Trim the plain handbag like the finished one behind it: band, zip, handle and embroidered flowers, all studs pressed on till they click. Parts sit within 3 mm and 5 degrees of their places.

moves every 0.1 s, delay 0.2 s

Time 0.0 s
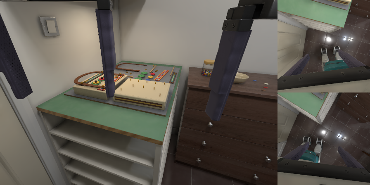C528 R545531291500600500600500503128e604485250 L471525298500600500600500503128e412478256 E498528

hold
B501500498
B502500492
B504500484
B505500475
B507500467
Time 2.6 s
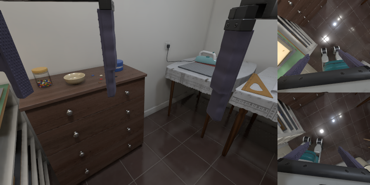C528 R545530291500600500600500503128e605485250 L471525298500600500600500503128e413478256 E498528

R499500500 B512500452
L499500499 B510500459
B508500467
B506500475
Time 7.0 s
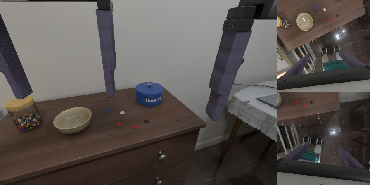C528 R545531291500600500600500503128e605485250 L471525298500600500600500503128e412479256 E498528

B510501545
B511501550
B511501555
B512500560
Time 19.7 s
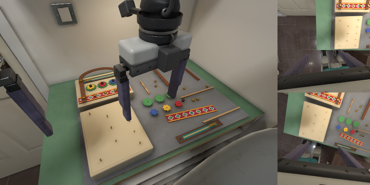C546 R500563309500600500581500559128e575488319 L435558272500600500580500560128e402480206 E463546

hold
hold
hold
hold
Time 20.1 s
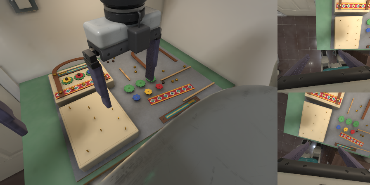C548 R494563309500600500576500565128e567488325 L432557267500600500575500566128e404479199 E459548

R505504504500505500460e505508505 L493501496
R510510510500512500460e511516509 L485502490
R517517518500520500460e519525511 L475503483
R523522523500526500500e526533511 L467504477
R525525525500529500500e529538509 L463504473
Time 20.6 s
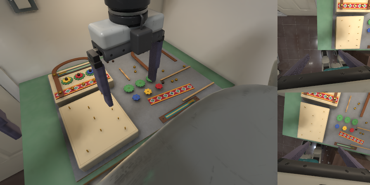C548 R497566312500600500583500556128e572494328 L428558264500600500575500566128e401481193 E459548

R526526526501530499460e528537505 L461504473e481526467
R526525526501530499464e527537501 L461505473e482529469
R525525526500530500500e527536498 L461505473e488525470
R526525526500530500500e526535495 L461505474e493521471
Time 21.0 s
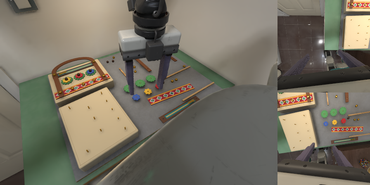C548 R508577323500600500599501514061e585511331 L411560253501600500575499566128e393492178 E459548

R527525526501530499500e523532492 L463504475e496519474
R525525526501530499500 L472503481
R525525526501530499500 L481502487
R526525526501530500500 L490501494
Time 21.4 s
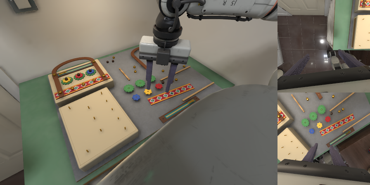C548 R520588334500600500595500469053e596526327 L395562242501600500575499566128e391500166 E459548

R526526526500529500500
R525525526500529500500
R525525525501529499500
R522523522501526499500
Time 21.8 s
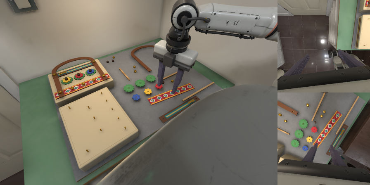C548 R531599346499600499571500430053e603534321 L392563240500600500575500566128e390502165 E459548

R517521518500520500500
R510517510500511500500
R504512504501505500500
R500506501
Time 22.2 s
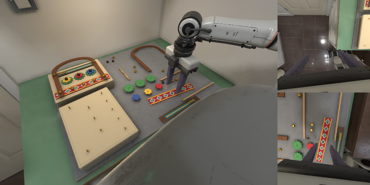C548 R540609354500600499543499410053e606537318 L392563240500600500575500566128e390502165 E459548

R500503500
hold
hold
hold
